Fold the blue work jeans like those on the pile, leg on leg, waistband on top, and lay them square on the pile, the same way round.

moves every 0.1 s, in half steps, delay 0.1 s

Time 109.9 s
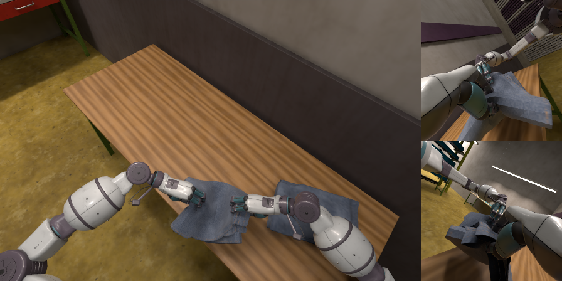C556 R531723322451586510415450517010t524547651i528577655m505577654e654722238 L488725330549587490415550516009t519456652i530427654m506426654e359702268

B500488505
B501490504
B501491503
B500493502
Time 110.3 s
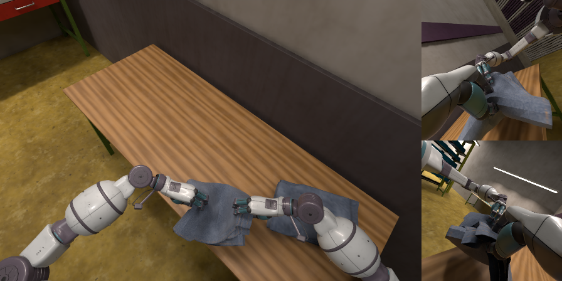C556 R533723320450586509415450516010t525547651i528577655m505577654e659722238 L491724327549587491415550515009t519456652i530427654m506426654e363702263

B500494502
B500496502
B500497501
hold
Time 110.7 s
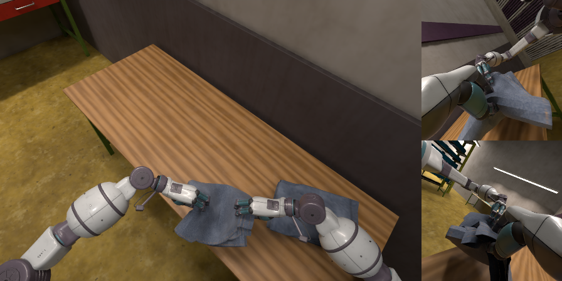C556 R535723320450586509415450515010t525547651i528577655m505577654e660722238 L492724326549587491415550515009t519456652i530427654m506426654e364702262

hold
hold
hold
hold
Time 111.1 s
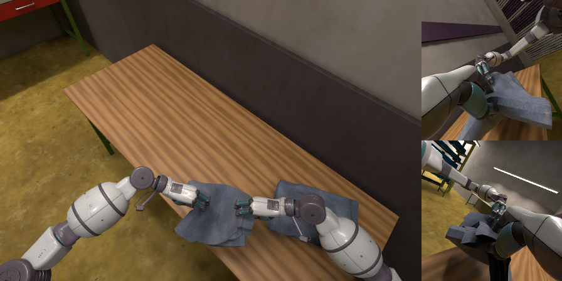C556 R535723320450586509415450515010t525547651i528577655m505577654e660722238 L492725326549587491415550515009t519456652i530427654m506426654e365702262

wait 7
L502498500
R508498499 L508498501
R518498500 L516498500
R528498500 L526498501500502500500
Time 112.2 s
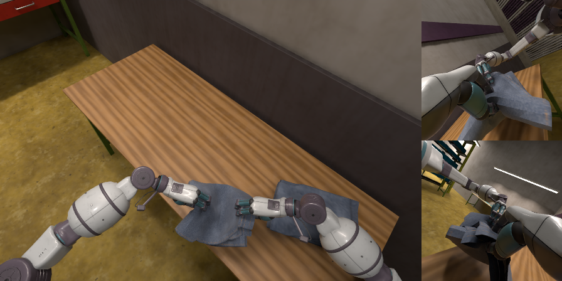C556 R536723320451586509415450515010t525547651i528577655m505577654e660722238 L493725327549586491415550515009t519456652i530427654m506426654e365702262

R534498502500502500500 L535496504
R542498501 L543496505
R551496502500502500500e519498475 L549496506500502500500
R559496502e520498471 L557496507
